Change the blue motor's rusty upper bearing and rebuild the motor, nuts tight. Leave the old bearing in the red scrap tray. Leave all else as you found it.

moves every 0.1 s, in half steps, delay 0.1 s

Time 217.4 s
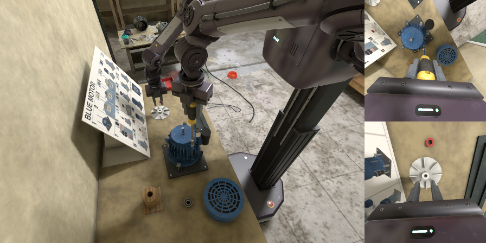C548 R459687449501600500597499524026e510569476 L504614358503600501583498444033e551514307

L503498497500618500500
L503498497500618500500
L504498498500618500500e499486521
L504498498500616500500e497496511
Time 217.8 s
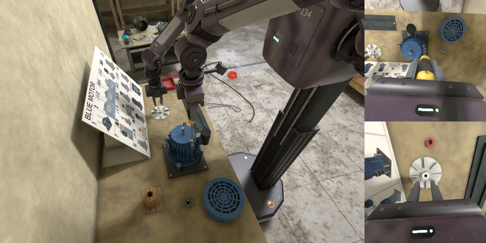C548 R459687449501600500597499524026e510569476 L504614358503600499519498402033e552508313

L503498497500616500500e497496509
L503498497500618500500e497500503
L503498497500618500500
L504498498501618499500e500502500
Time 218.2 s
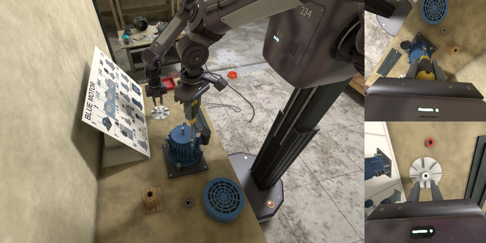C548 R459687449501600500597499524026e510569476 L504614358501600496427498431033e552506315

L503496500500618500500
L503500500500618500500e500504494
L501498499500618500500e498508490
L503498497501618499500e498510487
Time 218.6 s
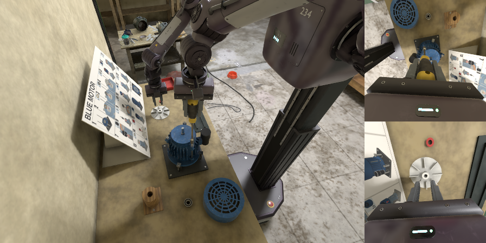C548 R459687449501600500597499524026e510569476 L504614358498600497401498514033e554505314

L503498497501616499500
L504502498500608500500
L503510500499568501500
L503518500500524500500
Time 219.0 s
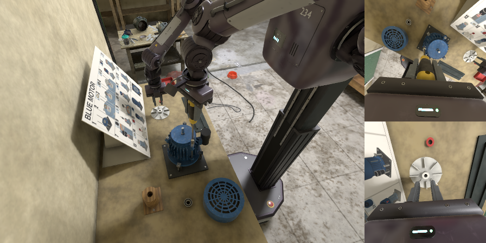C548 R459687449501600500597499524026e510569476 L504615358497600500437498578033e555505314

L504514498
L503504497
hold
hold
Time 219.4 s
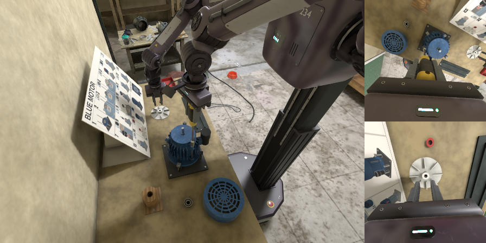C548 R459687449501600500597499524026e510569476 L504618358497600500446498584033e554505314

L504498498500452500500
L504498498499402501500
L503500497499384501500
L501498499501384501500
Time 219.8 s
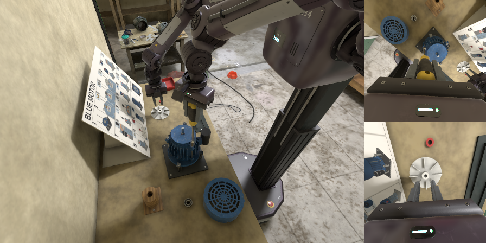C548 R459687449501600500597499524026e510569476 L504617358497600498414498550033e552508313

L504498498501384501500
L504498498500382500500
L504498498500382500500e484526496
L506498500500384500500
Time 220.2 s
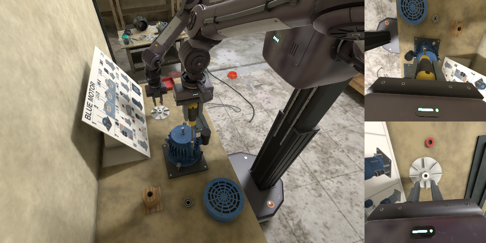C548 R459687449501600500597499524026e510569476 L504618358500600497407498464033e549514309

L506498500500382500500
L504498498500382500500
L503500497499382501500e491524492
L501500499499384501500
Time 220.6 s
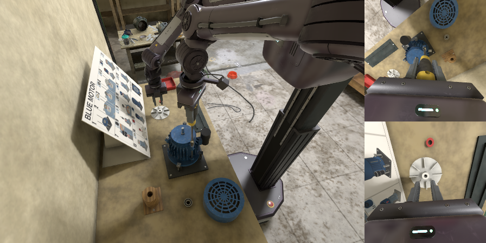C548 R459687449501600500597499524026e510569476 L504617358503600497469498405033e547520306

L503498500500384500500e497512494
L506498500500382500500e500508494
L504498501500382500500e500508494
L503498500500382500500e500506494
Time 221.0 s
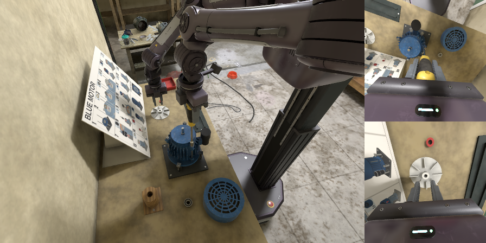C548 R459687449501600500597499524026e510569476 L504618358504600500545498411033e547523304

L503498497500382500500
L504498498500382500500e501506493
L504498498500382500500e503500497
L501496499500382500500e501506496
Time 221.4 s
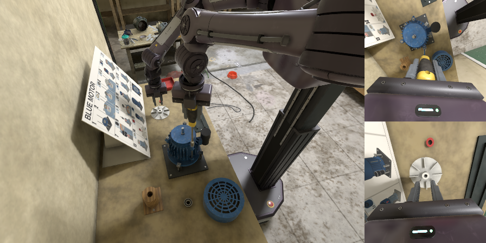C548 R459687449501600500597499524026e510569476 L504618358502600503600498491033e548525302

L501498499500384500500e501506496
L503498500500384500500
L503498500500382500500e499502499
L503500497500382500500e499496504
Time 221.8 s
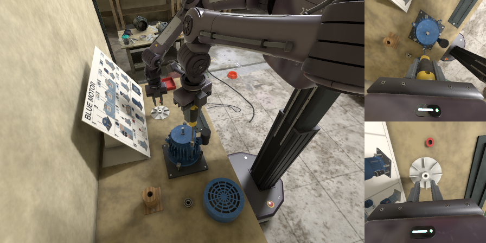C548 R459687449501600500597499524026e510569476 L504617358500600504578498563033e549526300

L503498497500382500500
L504496498500390500500
L504488498500432500500
L503482497500484500500
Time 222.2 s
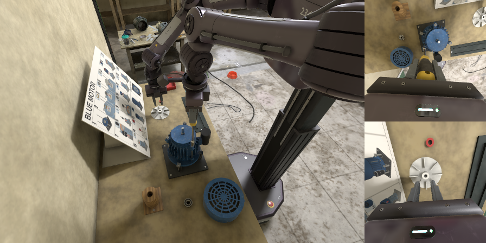C548 R459687449501600500597499524026e510569476 L504617358497600502502498600033e548528299

L503482497500546500500
L504488498500594500500
L506494500500614500500
L503496500500616500500e500480511
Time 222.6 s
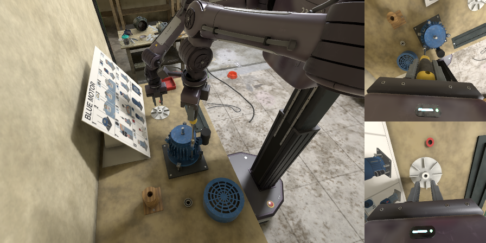C548 R459687449501600500597499524026e510569476 L504614358498600503538498592033e549526299

L503498500500616500500
L503498500500616500500e500476517
L504498498500618500500
L504498498501618501500e501474523
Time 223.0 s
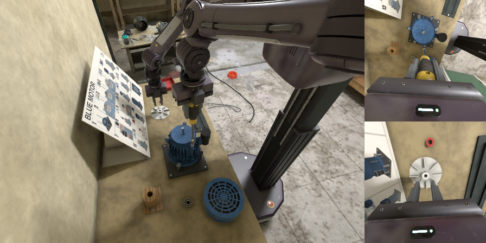C548 R459687449501600500597499524026e510569476 L504614358501600503592498540033e550521302

L504498498501616501500
L506498497500618500500
L503498497500618500500e499472530
L501498499500618500500
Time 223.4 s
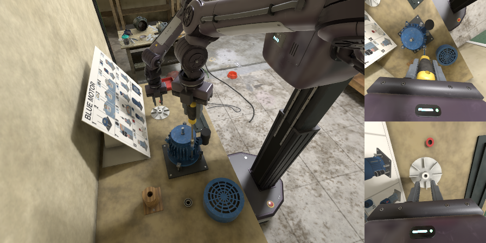C548 R459687449501600500597499524026e510569476 L504614358504600502588498453033e550516306

L503498497501618501500
L504498498501616501500e505472530
L504498498500616500500
L503496497500618500500e502486521
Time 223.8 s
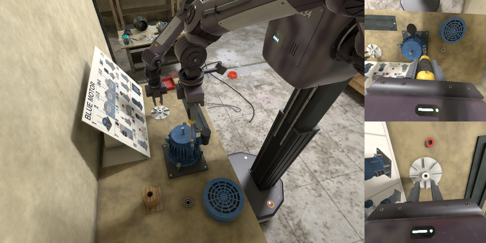C548 R459687449501600500597499524026e510569476 L504614358503600498508498400033e552509312

L503498497501618501500
L503498497501618501500e499498504
L503498497500618500500e496502502
L503498497500618500500e499502501
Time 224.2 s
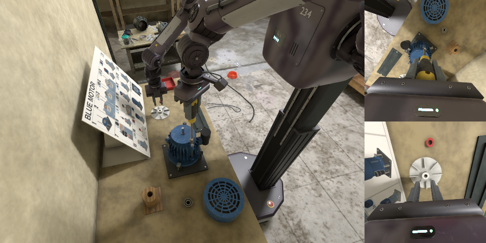C548 R459687449501600500597499524026e510569476 L504614358501600497427498432033e553506315

L503498497500616500500e499502499
L503498500500616500500e498502496
L503500500500618500500e498506493
L504498498500618500500e501504493
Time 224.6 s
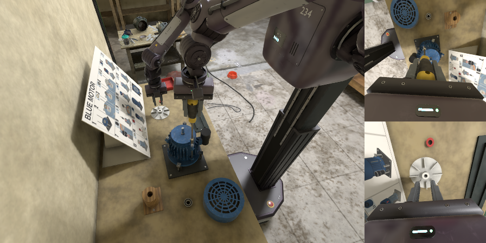C548 R459687449501600500597499524026e510569476 L504614358498600497400498502033e553506314

L504498498500618500500
L501500499500610500500
L503510500500568500500
L504518498500524500500
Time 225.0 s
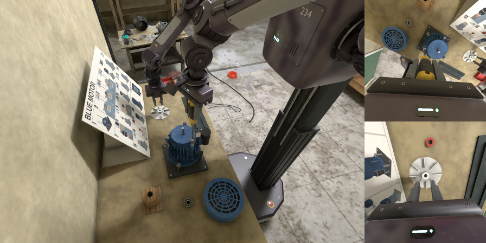C548 R459687449501600500597499524026e510569476 L504615358496600500443498582033e555504314

L504516498
hold
hold
hold
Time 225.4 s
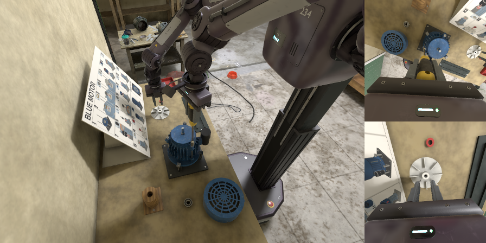C548 R459687449501600500597499524026e510569476 L504618358497600500446498584033e554505315

L504498498500450500500
L503498497500400500500
L503498497500384500500
L503498497500384500500
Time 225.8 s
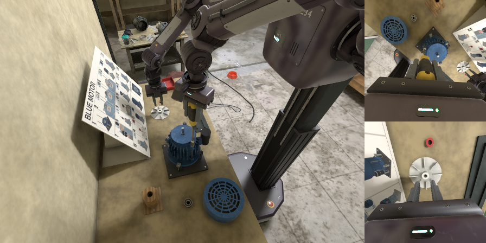C548 R459687449500600500597499524026e510569476 L504617358497600498413499550033e552507313

L504498498500384500500
L504498498499382501500e486526492
L504498498499382501500
L504498498500384500500
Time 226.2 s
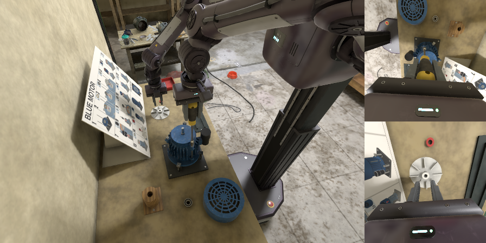C548 R459687449501600500597499524026e510569476 L504617358500600496407498464033e550513310

L504498498500382500500e488528489
L504500498500382500500
L504500498499382501500
L504498498499382501500e493528487
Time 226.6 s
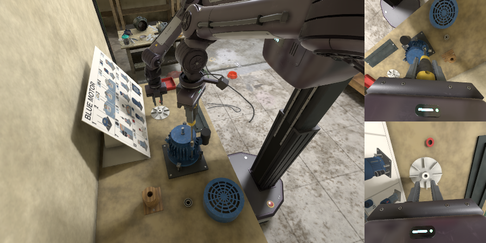C548 R459687449501600500597499524026e510569476 L504617358503600497469498405033e548519307

L503498500500384500500e497512494
L504498501500384500500e500506494
L504498501500382500500e500512492
L504498498500382500500e501504496
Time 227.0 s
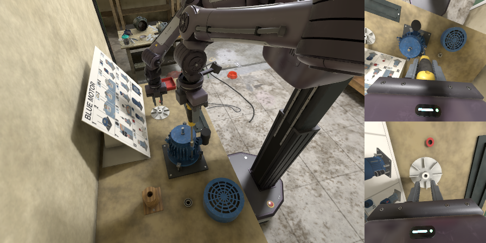C548 R459687449501600500597499524026e510569476 L504617358504600500555498416033e547523304

L503498497500382500500
L501498499499382501500e501506493
L504500498500382500500e501502496
L503496500500384500500
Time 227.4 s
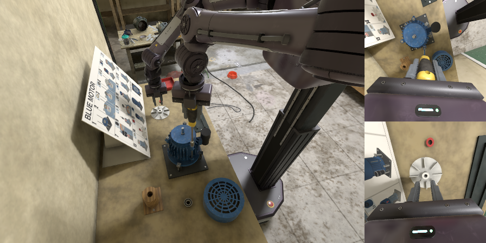C548 R459687449501600500597499524026e510569476 L504617358502600503600498491033e548525302

L503498500500384500500e500508494
L503500497500382500500e501502499
L503498497500382500500e500500500
L501498499500382500500e499500501
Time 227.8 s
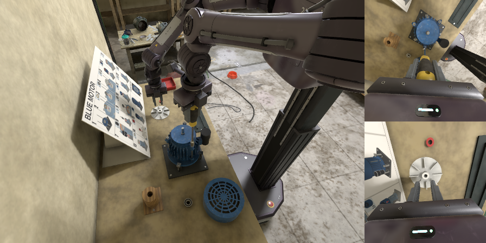C548 R459687449501600500597499524026e510569476 L504617358499600503570498571033e549525300

L501498499500382500500
L504496498500390500500e494514500
L504488498500432500500
L504480498500484500500
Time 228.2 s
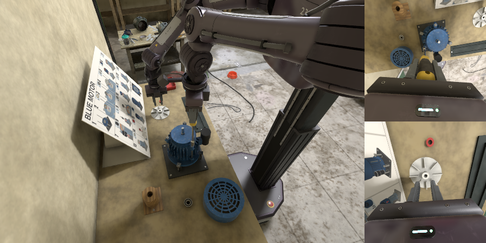C548 R459687449501600500597499524026e510569476 L504617358497600502501498600033e548527300

L504482498500546500500
L504488498500594500500e504482504
L503494500501614501500e505478510
L503498500500616500500
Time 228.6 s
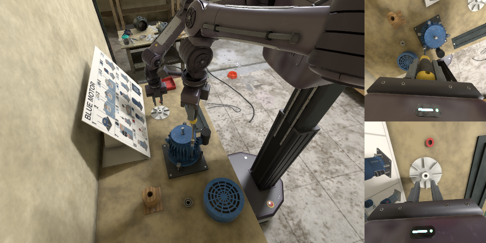C548 R459687449501600500597499524026e510569476 L504614358498600503538498593033e550524300

L504500498500616500500
L504498498500618500500
L504498498500618500500
L503498497500618500500
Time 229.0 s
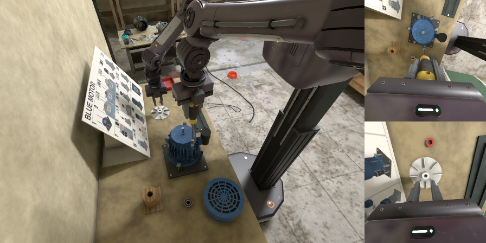C548 R459687449501600500597499524026e510569476 L504614358501600504592498539033e550520302

L504498498501618501500e499474524
L504496498501616501500
L504498498499616501500
L504498498500618500500e501472534
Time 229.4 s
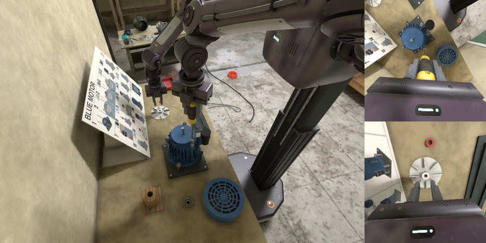C548 R459687449501600500597499524026e510569476 L504614358503600502583498444033e551514306

L503498497500618500500
L503498497500618500500
L504498496500618500500
L504500496501610501500e500490517
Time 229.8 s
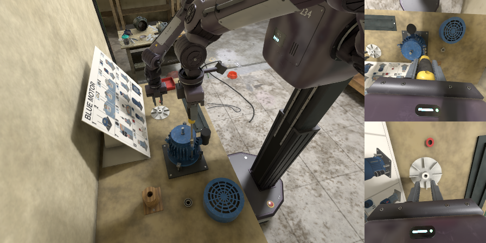C548 R459687449501600500597499524026e510569476 L504614358504600498508498400033e552508313

L503510497501568501500
L503520497
L504514498500504500500
L503504500
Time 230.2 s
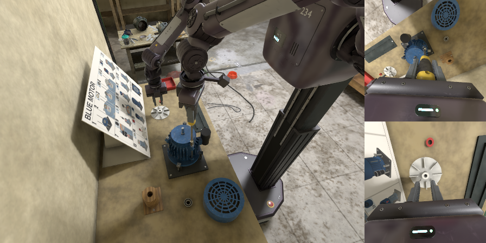C548 R459687449501600500597499524026e510569476 L504617358502600497467498406033e552507315

hold
hold
L504498498500450500500
L504498498500400500500
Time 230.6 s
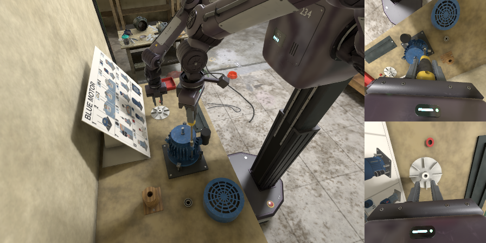C548 R459687449501600500597499524026e510569476 L504617358502600497471498404033e551508315

L503498497501384499500
L501498499500384500500e489532476
L503498500500382500500
L506498500500382500500e495530479
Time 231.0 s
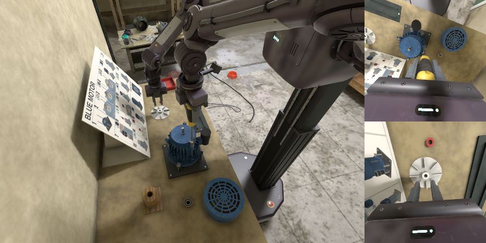C548 R459687449501600500597499524026e510569476 L504617358504600500545498411033e549514309

L504498498500382500500
L504498498500384500500
L501498499500384500500e494528483
L501500499500382500500
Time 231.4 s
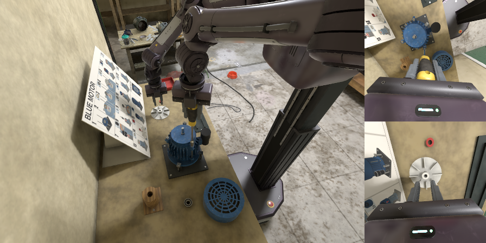C548 R459687449500600500597499524026e510569476 L504617358502600503600498490033e549521303

L503500500500382500500e494524492
L504498498500382500500e498516493
L501496499500382500500e500502500
L503498497500382500500
